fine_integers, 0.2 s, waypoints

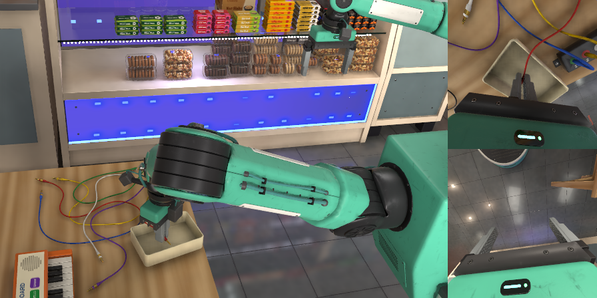R 562 97 304, 0 0 -100, 0 100 0, 110. L 284 580 36, 1 0 -100, 71 -71 1, 6. Camera -573 743 940, 76 -26 -59, -26 -96 9
56165,9673,30431,3,-31395,44,11000,28436,57993,3628,28933,12031,147,569

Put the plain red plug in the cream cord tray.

56161,9574,30447,3,-31405,18,11000,28376,57936,3111,28940,12051,-31,35
